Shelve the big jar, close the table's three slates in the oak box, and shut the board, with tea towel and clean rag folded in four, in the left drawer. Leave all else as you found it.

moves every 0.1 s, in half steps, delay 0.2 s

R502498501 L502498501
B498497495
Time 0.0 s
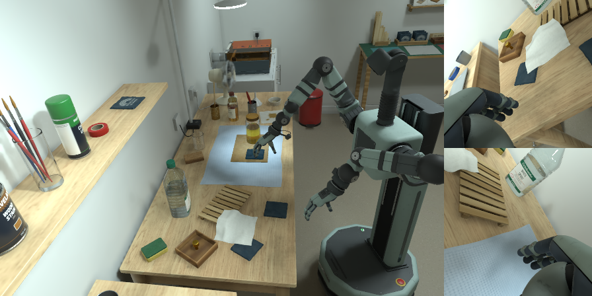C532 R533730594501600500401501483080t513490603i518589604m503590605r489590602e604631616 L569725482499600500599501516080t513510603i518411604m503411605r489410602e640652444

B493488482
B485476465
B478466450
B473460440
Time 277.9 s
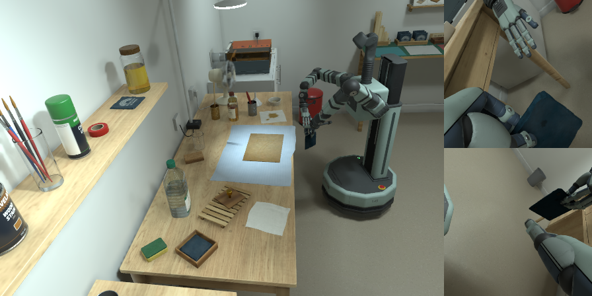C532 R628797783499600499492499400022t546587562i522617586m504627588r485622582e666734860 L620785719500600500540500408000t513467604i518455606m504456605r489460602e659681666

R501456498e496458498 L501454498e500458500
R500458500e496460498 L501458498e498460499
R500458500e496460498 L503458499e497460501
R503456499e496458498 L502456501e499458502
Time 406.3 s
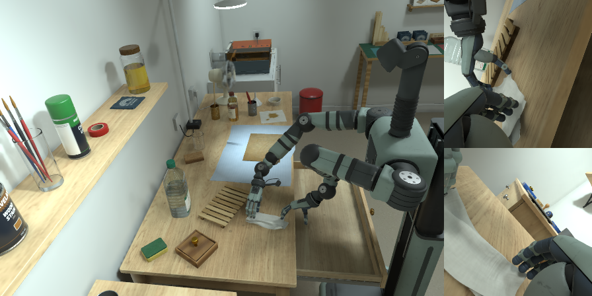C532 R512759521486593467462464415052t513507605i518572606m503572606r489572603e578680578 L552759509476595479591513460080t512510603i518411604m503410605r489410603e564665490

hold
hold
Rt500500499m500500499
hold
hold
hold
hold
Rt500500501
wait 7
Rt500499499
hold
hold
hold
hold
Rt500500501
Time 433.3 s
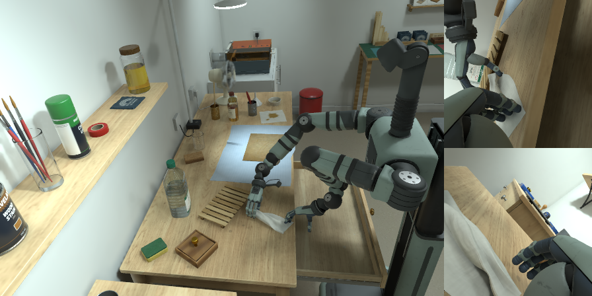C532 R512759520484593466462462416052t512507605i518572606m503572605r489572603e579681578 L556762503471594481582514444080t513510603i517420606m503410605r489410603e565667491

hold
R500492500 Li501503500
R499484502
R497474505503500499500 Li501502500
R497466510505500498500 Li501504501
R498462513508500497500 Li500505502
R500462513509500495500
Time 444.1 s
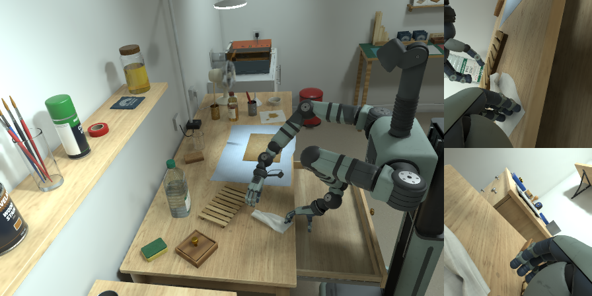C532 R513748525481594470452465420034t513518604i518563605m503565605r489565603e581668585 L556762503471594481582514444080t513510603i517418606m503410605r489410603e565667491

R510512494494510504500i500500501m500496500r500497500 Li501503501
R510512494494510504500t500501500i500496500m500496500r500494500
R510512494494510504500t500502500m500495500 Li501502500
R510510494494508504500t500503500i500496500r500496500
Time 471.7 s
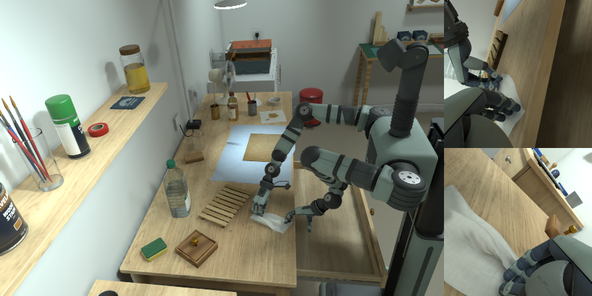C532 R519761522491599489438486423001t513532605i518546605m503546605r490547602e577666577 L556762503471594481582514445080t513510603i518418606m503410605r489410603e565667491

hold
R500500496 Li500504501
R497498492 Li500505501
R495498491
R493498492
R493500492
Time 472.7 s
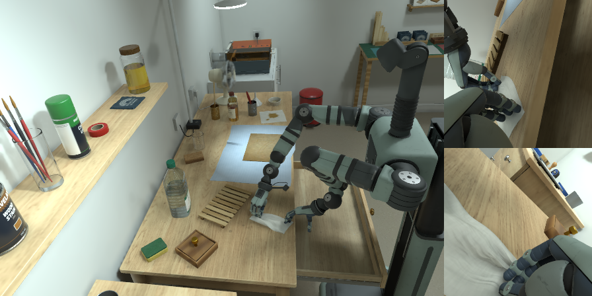C532 R517761520491599489438486423001t513532605i518546605m503546605r490547602e576667574 L556762503471594481582514445080t513510603i517419606m503410605r489410603e565667491

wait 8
Li501505501
hold
hold
hold
Li501504501
hold
hold
hold
Li500503500
hold
hold
hold
hold
Li501503501
hold
Li501504501
hold
hold
hold
hold
hold
Li501503501
hold
hold
hold
Li501502500
R501500498 Li501501500
R501502498 Li501500500
R501502498
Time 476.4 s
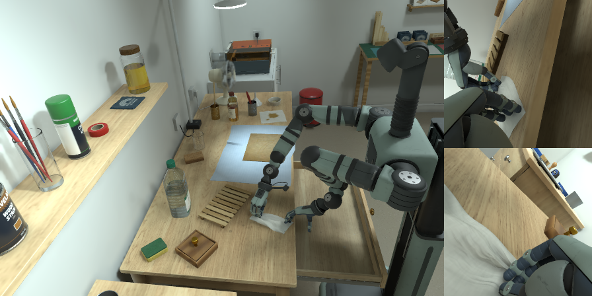C532 R517761520491599489438486423001t513532605i518546605m503546605r490547602e576667574 L556762503471594481582514445080t513510603i518419606m503410605r489410603e565667491

R503502499
R503504499
Li501500500
hold
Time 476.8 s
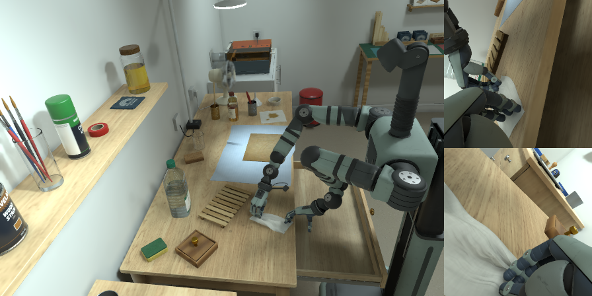C532 R517761519491599489438486423001t513532605i518546605m503546605r490547602e576668574 L556762503471594481582514445080t513510603i518419606m503410605r489410603e565667491

Rt500499500i500502500m500501500r500501500 Li500500499
R499502497t500498500m500502500r500502500 Li500499500
R500504496m500501500r500501500
R498502495501500498500t499495500i500503500m500504500r500503500 Li501500500
R498502495i500502500m500502500r500501500
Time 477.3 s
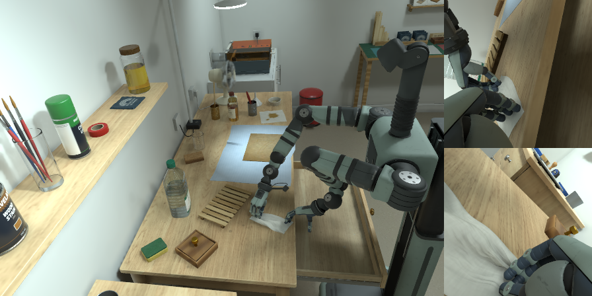C532 R516761519491599489438486423003t513532604i518547605m503547605r490548602e576668574 L556763503471594481582514445080t513510603i517417606m503410605r489410603e565667491

R499504493503500499500t500493500i500505500m500505500r500504500
R498504495503500499500t500495500i500503501m500502500r500502500
R498502495t500492500i500506501m500504500r500505500 Li501502501
R498502495501500498500t500494500i500502500m500502500r500502500 Li501503501
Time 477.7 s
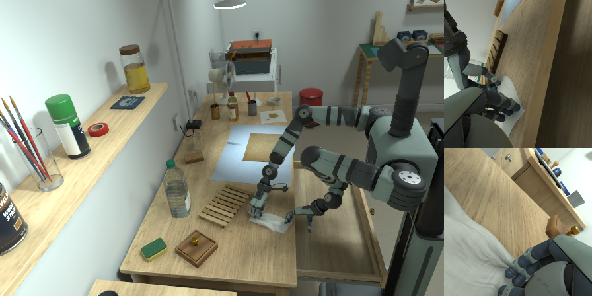C532 R516761518492599491438488423011t512527604i518551605m503551605r489551602e575668572 L556763503471594481582514445080t513510603i517417605m503410605r489410603e565667491

R498502495504500497500t500491500i500505500m500505500r500505500 Li501504501
R500502496t500493501i500502500m500503500r500502500
R500502496t500491500i500507500m500505500r500505500
R500504496501500498500t500492501m500503500r500503500
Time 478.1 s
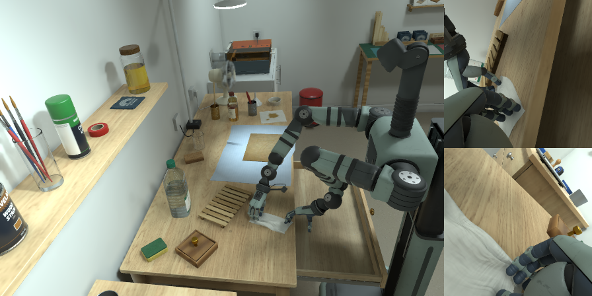C532 R515761517494599492438490422020t512522603i518554605m503555605r489556602e575668571 L556763503471594481582514445080t513510603i518417606m503410605r489410603e565667491

R498504495t500489500i500510500m500505500r500506500 Li500504501
R500502496503500499500t500491501m500503500r500503500
R500504496503500499500t501489500i500510500m500505500r500505500
R500504496503500499500t501491501i500502500 Li500504501
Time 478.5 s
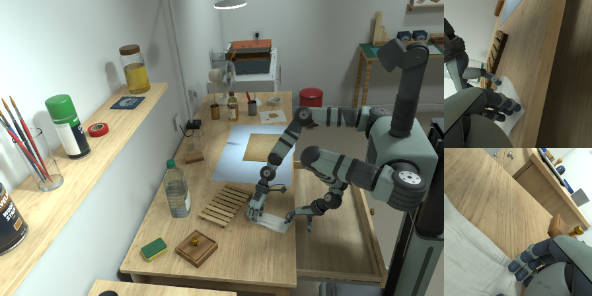C532 R514761516494600493438491422033t512516604i518563605m503560605r489561602e574668569 L556762503471594481582514445080t513510603i517418606m503410605r489410603e565667491

R500504496t501490500i500502500m500505500r500505500
R499504497501500498500t501491500m500504500r500504500
R501504498t501492500i500502500m500504500r500504500
R502502496m500503500
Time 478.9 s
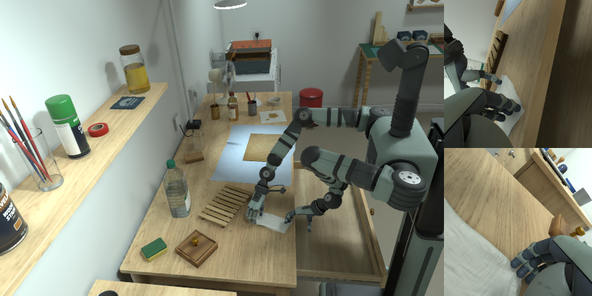C532 R513761516495600494438492422044t513509604i518566605m503565605r489565602e574668568 L556762503471594481582514445080t513510603i517418606m503410605r489410603e565667491

hold
R501504498t500503501i500498500m500499500r500498500
Rt500512500i500494500m500496500r500495500
Rt500520499i500490499m500494499r500494500
Rt501523498i500490499m500494499r500495500 Li501503500
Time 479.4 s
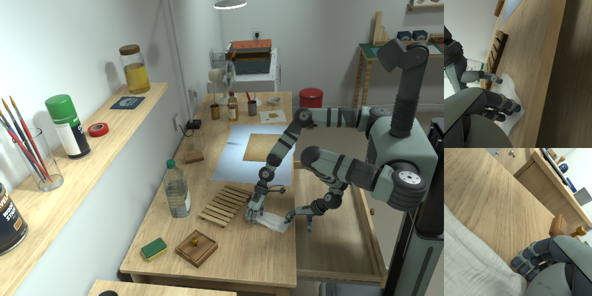C532 R513761515496600494438493422049t513505604i518567605m503567605r489567602e573668567 L556762503471594481582514445080t513510603i517418606m503410605r489410603e565667491

Rt501514498m500494499r500494500 Li501502500
Rt500505499i500496500m500495500r500493500
Rt499499500m500495500r500492500 Li501503501
Rt499497501r500494500 Li501504501
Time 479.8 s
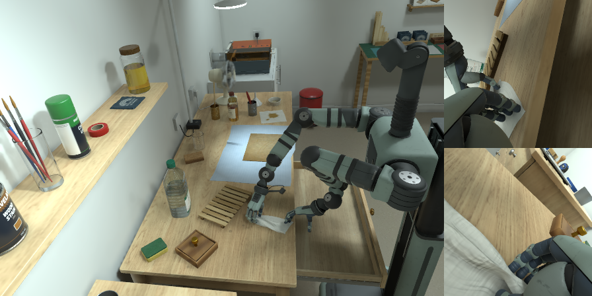C532 R513762515496600494438493422020t514525603i518556604m503560604r489560602e573668567 L556763503471594481582514445080t513510603i517418606m503410605r489410603e565667491

Rt499497501r500495500 Li501503501
Rt499496501
R502500501m500499501r500498500
Ri500500501
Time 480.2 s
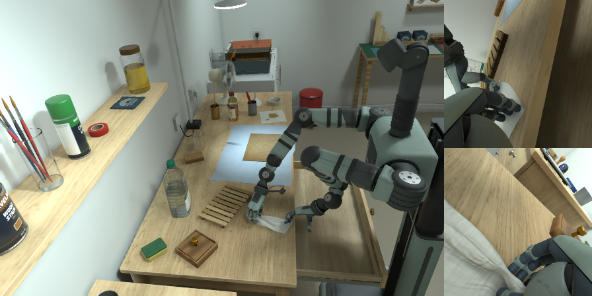C532 R513762515496600494438493422019t513524603i518555604m503556604r489552602e573668567 L556762503471594481582514445080t513510603i518418606m503410605r489410603e565667491

Rr500499500
Rr500499500
Ri500499500m500499500r500498500
hold
hold
Rm500499500
hold
hold
hold
Li500502500
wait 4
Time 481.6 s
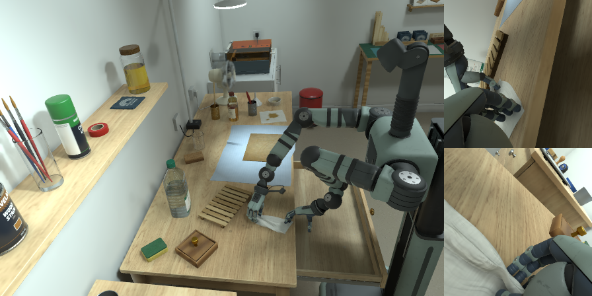C532 R513762515496600494438493422019t513523603i518554605m503554605r489549602e573668567 L556762503471594481582514445080t513510603i517418606m503410605r489410603e565667491

Li501503501
Li501504501
hold
hold
Li500504501
hold
Li500505501
hold
Li501504501
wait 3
Li501503500
hold
Li501502500
hold
hold
Li500503501
Li500504501
Li500505501
Li500504501
hold
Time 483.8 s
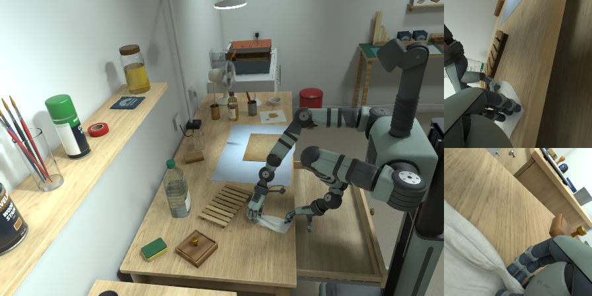C532 R513762515496600494438493422019t513523603i518554605m503554605r489549602e573668567 L556762503471594481582514445080t513510603i517419606m503410605r489410603e565667491

Li501504501
hold
Li501503500
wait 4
Li501504501
hold
Li500506502
hold
Li500505501
hold
Li501503500
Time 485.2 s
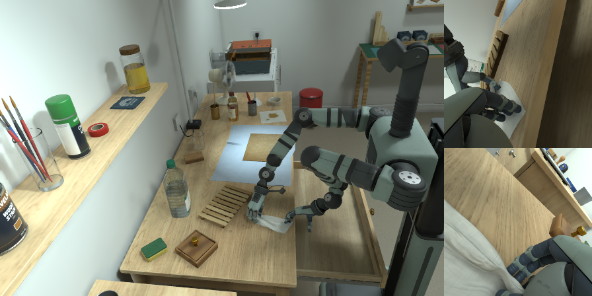C532 R513762515496600494438493422019t513523603i518554605m503554605r489549602e573668567 L556762503471594481582514445080t513510603i517420607m503410605r489410603e565667491

Li501502500
hold
hold
hold
hold
Li501503501
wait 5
Li501502500
hold
Li501501500
hold
Li501502501
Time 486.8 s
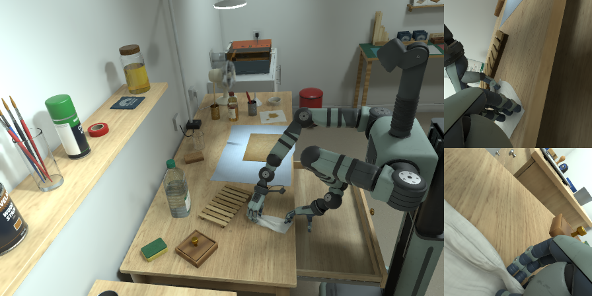C532 R513762515496600494438493422019t513523603i518554605m503554605r489549602e573668567 L556762503471594481582514445080t513510603i518418606m503410605r489410603e565667491

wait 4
Li500501500
hold
Li500500499
Rt499496501i500502500m500502500r500503500 Li501499500
Rt499491501i500509500m500509500r500510501
Rt499486501i500515500m500516500r500520500 Li501500500
Rt500486501i500514500m500515500r500517500
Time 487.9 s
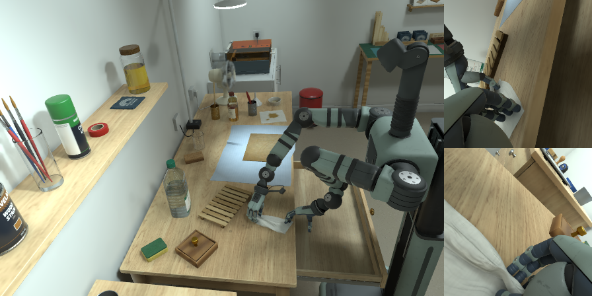C532 R513762515496600494438493422020t513522604i518555605m503555605r489550602e573668567 L556763503471594481582514444080t513510603i517417606m503410605r489410603e565667491

Rt500486501
Rt500488500i500504500r500506499 Li501502500
Rt500490500
Rt500492499 Li501503501
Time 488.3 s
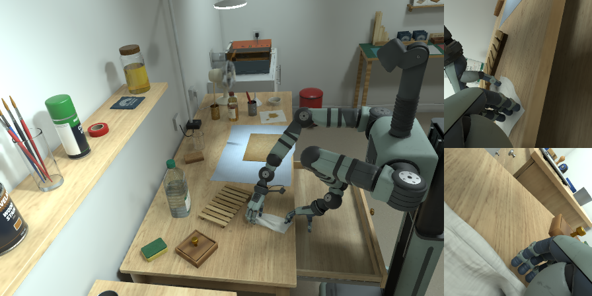C532 R513761515496600494438493422047t512511605i518570605m503570605r489568603e573668567 L556763503471594481582514445080t513510603i517417605m503410605r489410603e565667491

Li501503501
Li500504501
Rt501497500 Li500505501
Rt501498500
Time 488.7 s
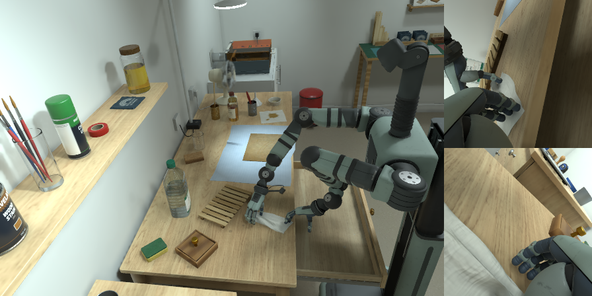C532 R513761515496600494438493422054t512504604i518571605m503571605r489571602e573668567 L556763503471594481582514445080t513510603i518417606m503410605r489410603e565667491

Rt501499501 Li500505501
Rt501500501 Li500506501
hold
Rt501501500
Li501505501
Rt501501500 Li501505501
Rt501502500
hold
hold
Rt501503500
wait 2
Rt501503500 Li501504501
Rt501504501
hold
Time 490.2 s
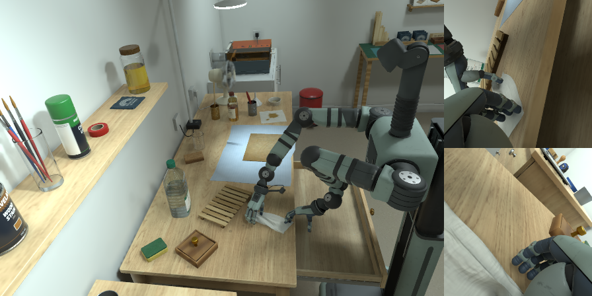C532 R513761516496600495438493422052t513506605i518571605m503571605r489571602e573668567 L556762503471594481582514445080t513510603i517420607m503410605r489410603e565667491

Li501503500
Rt501504500
Rt501505500 Li501502500
Li501503501
Li501504501
hold
Li501502500
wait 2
Li501503501
Rt500504499 Li501504501
hold
Li501502500
hold
Rt500502500
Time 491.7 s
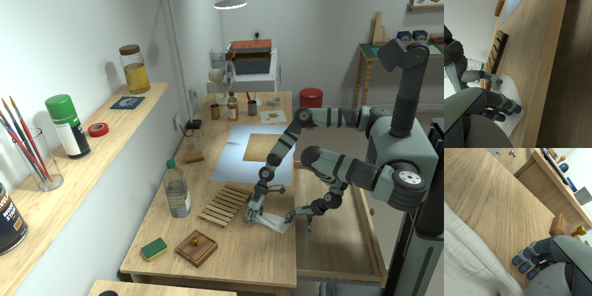C532 R513761515496600494438493422049t513509604i518571605m503571605r489571602e573668567 L556762503471594481582514445080t513510603i517420606m503410605r489410603e565667491

Rt500501501 Li501504501
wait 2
Rt501500500 Li501503501
hold
Li501502500
Rt500499500
Li501501500
Li501502501
Li501501501
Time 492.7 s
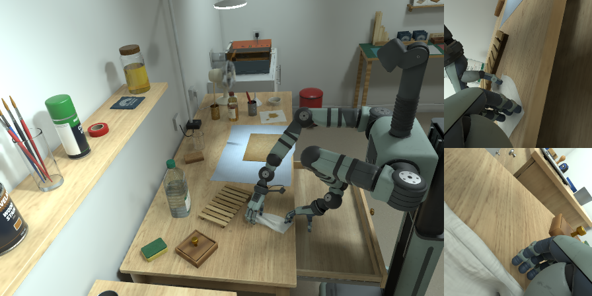C532 R513761515496600494438493422049t513509604i518571605m503571605r489571602e573668567 L556762503471594481582514445080t513510603i517420606m503410605r489410603e565667491

Rt500499501 Li501502500
Li501501500
Rt500498501 Li501500500
hold
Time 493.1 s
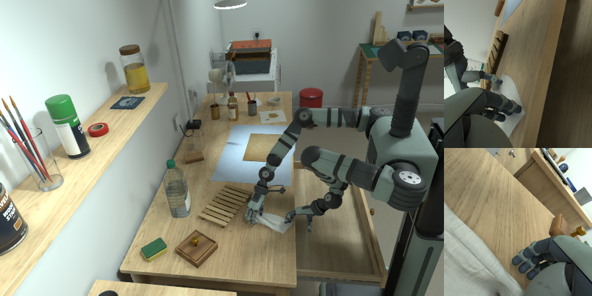C532 R513761515496600494438493422050t513508605i518571605m503571605r489571602e573668567 L556762503471594481582514445080t513510603i517420606m503410605r489410603e565667491

R504504500496500505500
R505500503486500511500
R506498505479500516500 Li501500500
R506500505478500518500t501498499
R506502505478500518500t501499499i500499500m500499500 Li501499499
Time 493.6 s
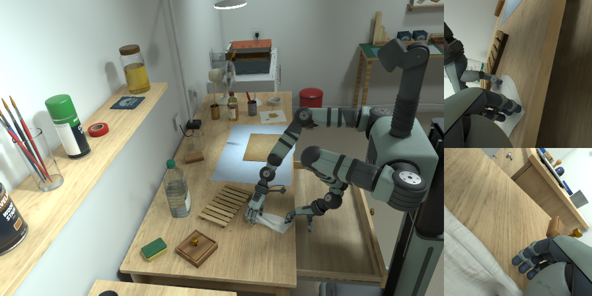C532 R513760515490599488438485423050t512508605i518571605m503571605r489571602e575669572 L556762503471594481582514445080t513510603i518419606m503410605r489410603e565667491

R507502503476500517500i500498500r500497500
R506502505477500516500t501511499i500491499m500495499r500494500
R508502506480500515500t500503500i500498500m500497500r500497500 Li501500500
R509502504481500516500r500496500 Li501503502
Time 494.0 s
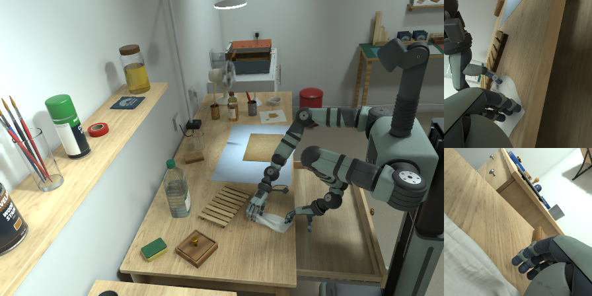C532 R514759516478594473441465427049t512508604i518570605m503570605r489570602e578675579 L556762503471594481582514445080t513510603i518418605m503410605r489410603e565667491

R509500504481500516500t500507500i500496500m500497500r500495500 Li501504502
R508500506485500513500t500500501i500498500m500499500r500499500 Li501503501
R506502505487500509500t500501501i500496500m500496500r500498500 Li501501500
R505500504489500508500t500501500i500496500m500495500r500496500
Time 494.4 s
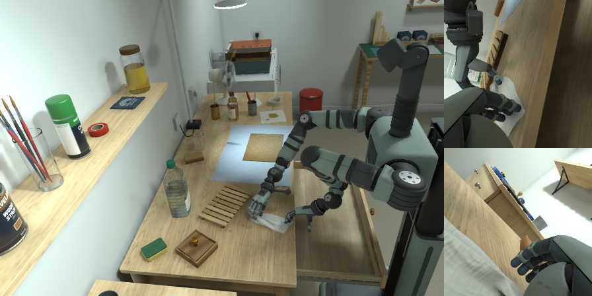C532 R515759518468587461446450433036t512517604i518565605m503566605r489564602e581682583 L556762503471594481582514445080t513510603i518419607m503410605r489410603e565667491

R507502503492500507500t500501500 Li501500499
R505502503493500505500t500503500i500495500m500495500r500495500 Li501499499
R505502503i500496500m500495500r500496500
R505500503t500502500i500495500m500495500r500495500
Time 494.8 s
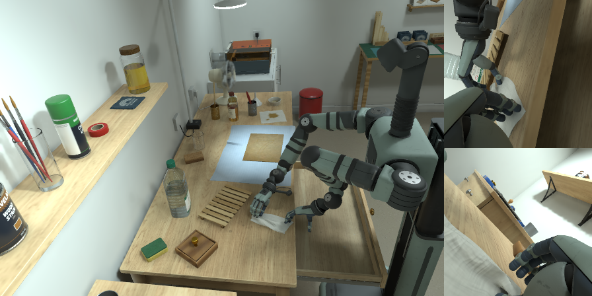C532 R516759519464582455449442436028t512520604i518560605m503561605r489561602e583687585 L556762503471594481582514445080t513510603i518418606m503410605r489410603e565667491

R505500503t500502500i500495500m500495500r500496500 Li500502501
R504500502t501500500i500499500m500499500r500496500 Li500503501
Rt501510498i500494498m500497499r500495500 Li500504501
Rt500499501i500499500m500499500r500499500 Li500505501
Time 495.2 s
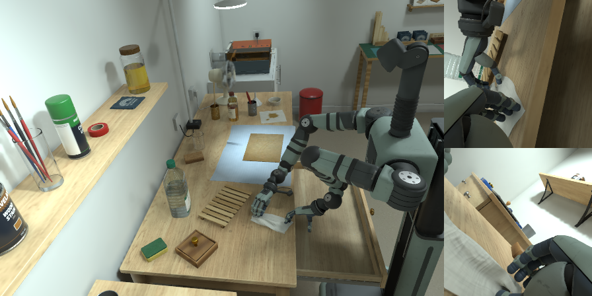C532 R517759520463581454449441437019t513523604i518555605m503556605r489555602e584687585 L556763503471594481582514445080t513510603i518417605m503410605r489410603e565667491

Rt500499500m500500501 Li500504501
Rt500506499i500496500m500497500r500498500 Li500504501
Rt500499500i500501500m500499500r500501500 Li500505501
Rt500504499i500498499m500498499r500498500
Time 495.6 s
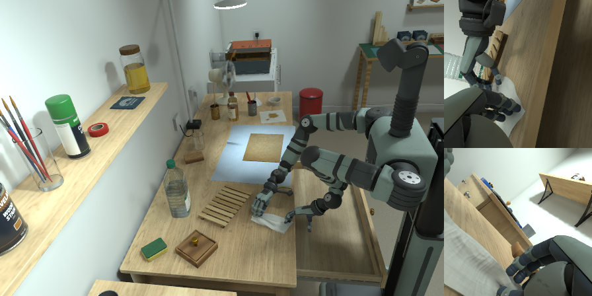C532 R517760520463581454449441437017t513525604i518553605m503555605r489553602e584687585 L556762503471594481582514445080t513510603i517419606m503410605r489410603e565667491

Rt499496501i500503500m500501500r500502500
Ri500502501
Ri500502501
hold
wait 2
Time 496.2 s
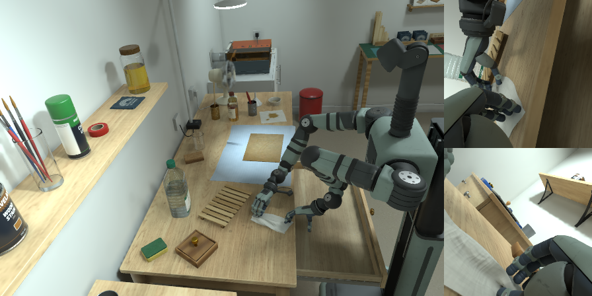C532 R517759520463581454449441437016t512525604i518554605m503554605r489554602e584687585 L556762503471594481582514445080t513510603i518420606m503410605r489410603e565667491

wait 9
Li501505501
hold
hold
Li501504501
hold
hold
hold
Li501503500
hold
Li501502500
Li500503501
hold
hold
hold
hold
Li501502500
hold
Li501501500
hold
R500500496510500494500 Li501502501
R498502495520498485500
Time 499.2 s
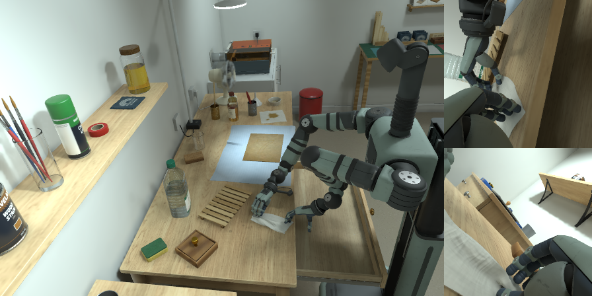C532 R517759520463581454449441437016t512525604i518554605m503554605r489554602e584687585 L556762503471594481582514444080t513510603i517419606m503410605r489410603e565667491

R496502494525498481500 Li501502500
R496502494527500480500
R498502495527502480500 Li501501500
R499502493526500479500t500498501
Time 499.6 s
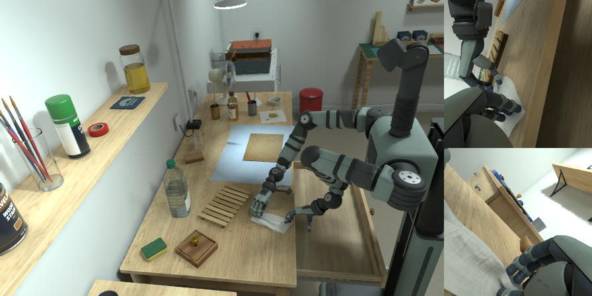C532 R516760519473590466444456429015t512526604i518554605m503554605r489554602e580677582 L556762503471594481582514445080t513510603i518419606m503410605r489410603e565667491

R498504495525500481500 Li501503501
R498504495524500483500 Li500502501
R498504495521500484500t500496501 Li500502500
R498504495519500484500
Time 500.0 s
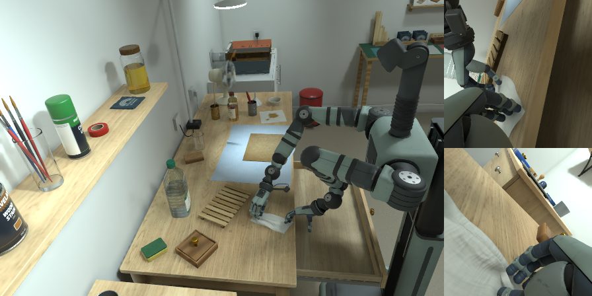C532 R516761519487598484439479423014t513527604i518554605m503554605r489554602e576668574 L556762503471594481582514445080t513510603i518419606m503410605r489410603e565667491

R499502497513502491500t500495501
R501502498507500495500
Rt500495501
R503502499500500500500t500494501i500501500m500501500r500501500
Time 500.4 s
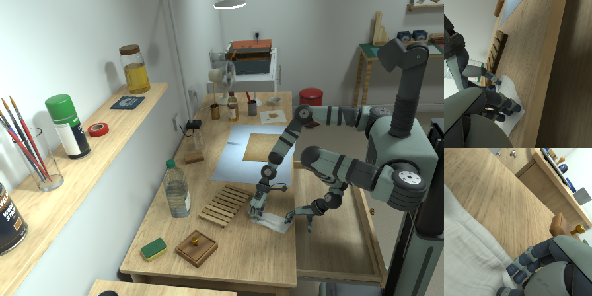C532 R516762518496600496438494422015t513526604i518554605m503554605r489554602e574665569 L556762503471594481582514444080t513510603i517419606m503410605r489410603e565667491

R501504498t500492500i500503500m500503500r500503500 Li501503501
R500504496501500498500t500494500i500501500m500501500r500501500 Li501504501
R498504495t500491500i500504500m500504500r500504500
R499504493503500499500i500502500m500501500r500502500 Li500505501
